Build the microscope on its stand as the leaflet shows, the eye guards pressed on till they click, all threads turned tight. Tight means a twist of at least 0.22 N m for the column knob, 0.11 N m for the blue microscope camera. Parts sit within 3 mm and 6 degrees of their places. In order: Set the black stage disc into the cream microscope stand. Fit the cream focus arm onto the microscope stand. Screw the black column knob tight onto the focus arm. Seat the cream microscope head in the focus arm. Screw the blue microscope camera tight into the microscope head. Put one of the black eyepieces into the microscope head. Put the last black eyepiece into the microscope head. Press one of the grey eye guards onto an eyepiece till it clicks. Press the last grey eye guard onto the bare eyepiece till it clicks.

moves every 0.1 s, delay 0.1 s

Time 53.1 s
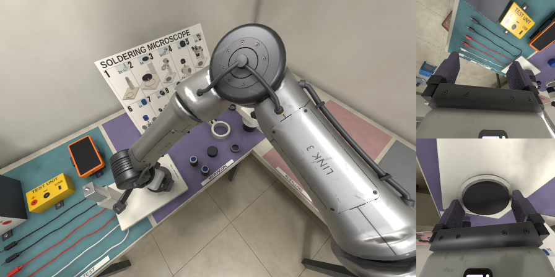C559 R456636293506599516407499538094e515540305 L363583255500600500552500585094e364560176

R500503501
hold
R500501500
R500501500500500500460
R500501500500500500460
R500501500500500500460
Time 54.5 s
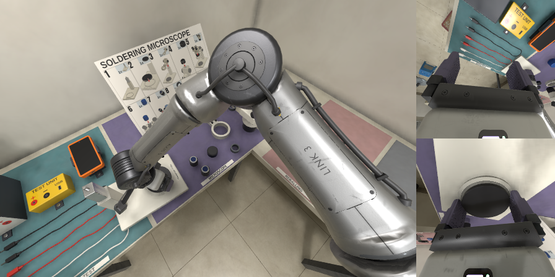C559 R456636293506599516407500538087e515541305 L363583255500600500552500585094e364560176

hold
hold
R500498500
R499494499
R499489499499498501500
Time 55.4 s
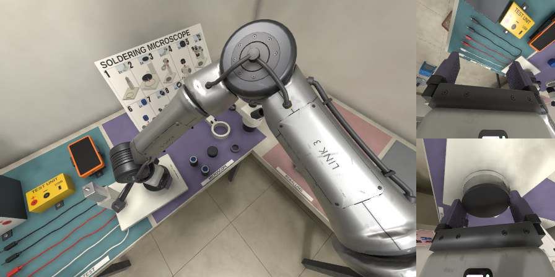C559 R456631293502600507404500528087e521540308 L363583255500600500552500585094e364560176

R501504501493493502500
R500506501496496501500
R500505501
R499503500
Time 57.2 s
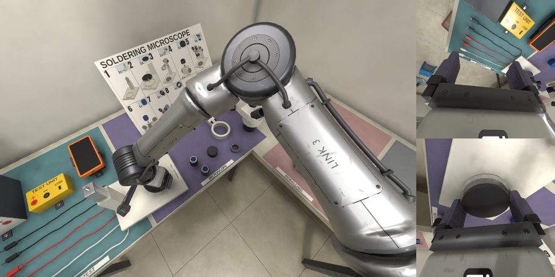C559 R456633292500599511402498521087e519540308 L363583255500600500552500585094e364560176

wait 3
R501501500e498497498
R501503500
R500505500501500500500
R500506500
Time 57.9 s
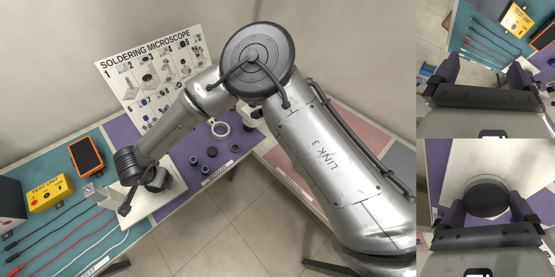C559 R456634292500599511402498521087e519540307 L363583255500600500552500585094e364560176

R500507500
R500506500
R500504500
R500503500
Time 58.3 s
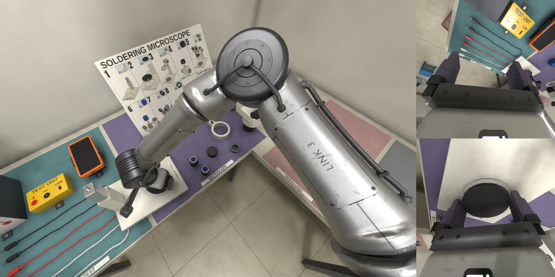C559 R456637292500599512402498521087e517542307 L363583255500600500552500585094e364560176

hold
hold
R500501500
R500501500500500500510
R500500500
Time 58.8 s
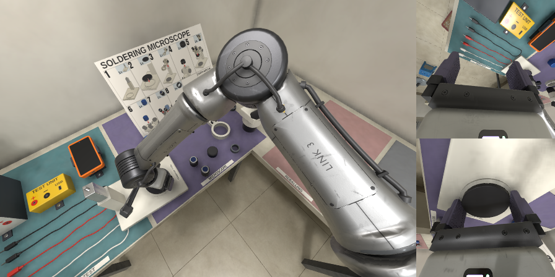C559 R456637292501599512402499521087e517542307 L363583255500600500552500585094e364560176

hold
hold
hold
R500496500
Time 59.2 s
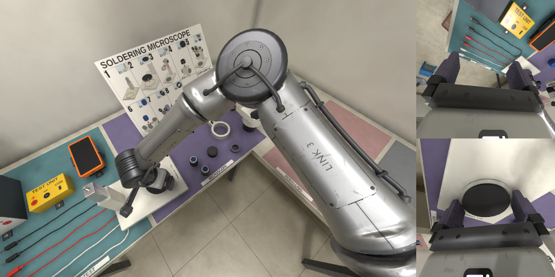C559 R456637292501599511402499521094e517542307 L363583255500600500552500585094e364560176

R501492501
R504487507500502500500
R507482515499504500470
R512480526499507501500
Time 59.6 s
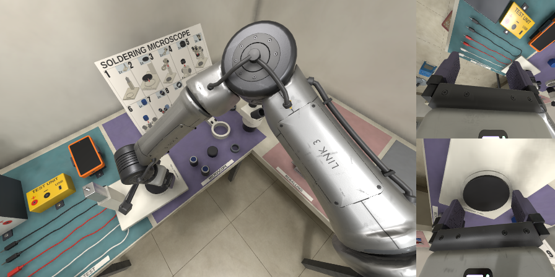C559 R457633294501599511403499523094e519540308 L363583255500600500552500585094e364560176

R516480536499509501500
R519483543498511500500
R520485547498512501500
R521489549498512501500e530499510
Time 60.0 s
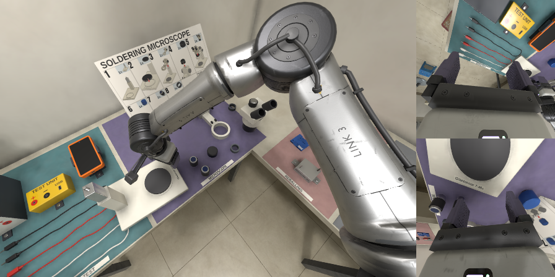C559 R464624310502600509407498537069e532537312 L363583255500600500552500585094e364560176

R522493549498512501500
R522497549499511501500
R522500550499511500500
R522500550498512500500
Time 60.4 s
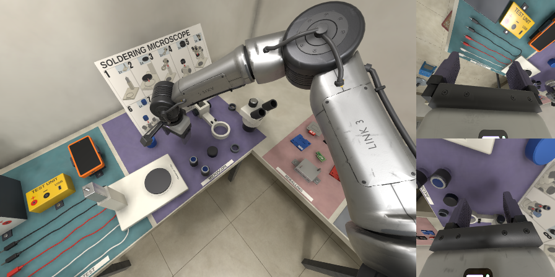C559 R474621332501600506415498553064e544538317 L363583255500600500552500585094e364560176

R521500550498512501500e520521510
R521500550499512501500e517522509
R522501549499512501500e510517506
R521501547499511501500
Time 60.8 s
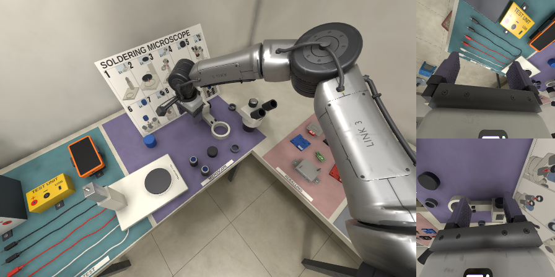C559 R484622354501600502426499568064e552546321 L363583255500600500552500585094e364560176

R520503544499510500500
R515505535499508500500
R510508524499506500500
R505508513
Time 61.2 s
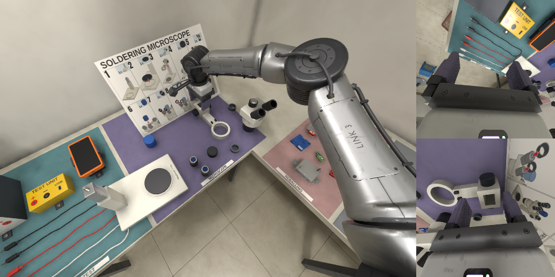C559 R492624372500600500437501578064e552555322 L363583255500600500552500585094e364560176

R501506505
R500503501501500500500
hold
hold
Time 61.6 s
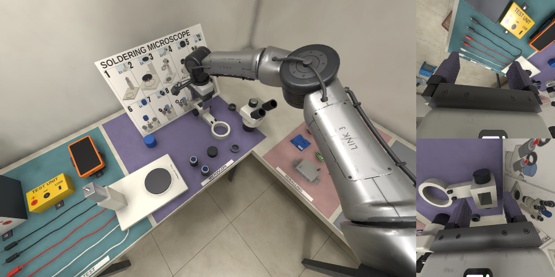C559 R492625373500600500438500578064e552556322 L363583255500600500552500585094e364560176

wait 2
R499504500
R500508500
R500514499
R500518500
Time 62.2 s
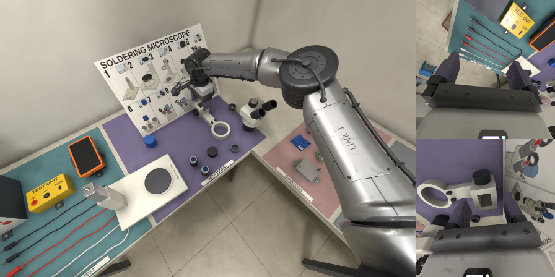C559 R492628373500600500438500578064e552558323 L363583255500600500552500585094e364560176

R500520500
R500518500500501500460
R499512500500501501460
R499506500500500501460
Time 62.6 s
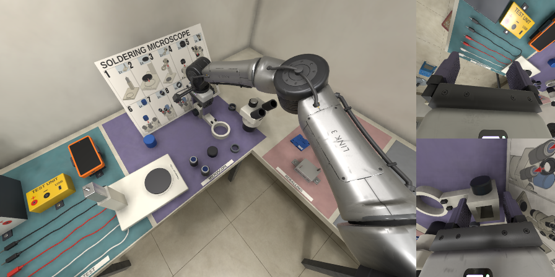C559 R492636373500600500438500579064e551563323 L363583255500600500552500585094e364560176

R500502500
hold
R500500500500500500460
R500499500500500500460
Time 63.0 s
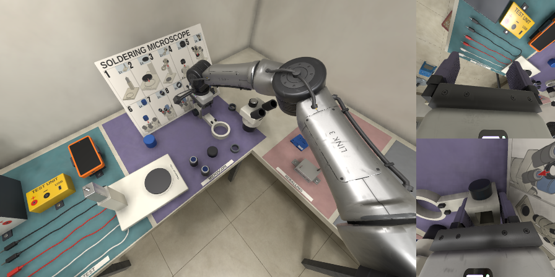C559 R492637373500600500438500579046e551563323 L363583255500600500552500585094e364560176

R500499500500500500490
R500499500500500500490
R500499500500500500490
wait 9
R500495500
R499490499
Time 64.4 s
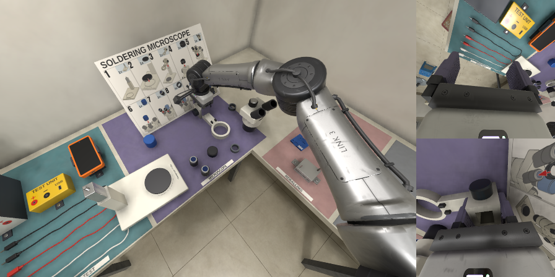C559 R492637373500600500438500579046e551563323 L363583255500600500552500585094e364560176

R496482495500497499500
R491476488500494499500
R485472478499490500500
R480470469499486500500e500474496
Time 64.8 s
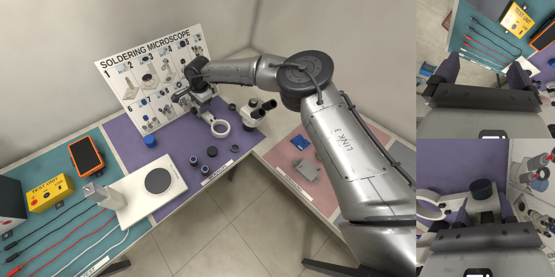C559 R490631370500600501435499576046e552558323 L363583255500600500552500585094e364560176

R477471464500484499500e495474495
R474472461500483499500e493477494
R473473459499482500500e491480494
R473473459499482500500e489480493
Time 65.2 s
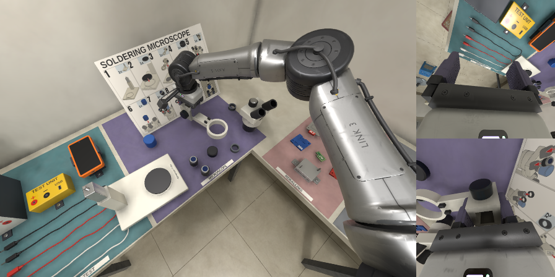C559 R480618355500600501419499559046e551548321 L363583255500600500552500585094e364560176

R474473460499482499500e487481492
R474472460499482499500e485483492
R473472460500482500500e484484491
R473473459500482500500e482485490
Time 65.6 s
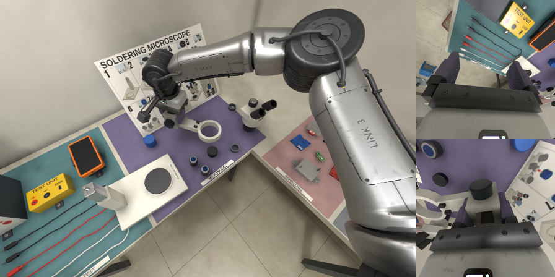C559 R469607337500600500406500534046e545540318 L363583255500600500552500585094e364560176

R474473459499482499500e480486489
R474473460499482499500e479486488
R473473460500482500500e478486486
R473473460500482500500e477487485
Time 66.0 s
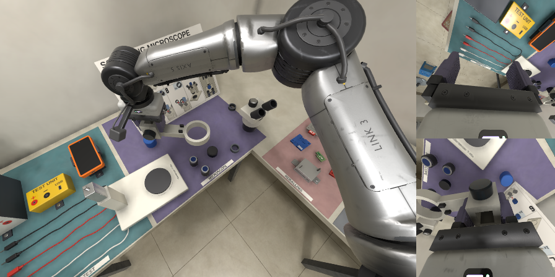C559 R456594317500600500400500503046e534532311 L363583255500600500552500585094e364560177

R474473459500482500500e476488484
R474474459500482500500e475489483
R473479459500482499500e472492481
R472484458500482499500e470495480
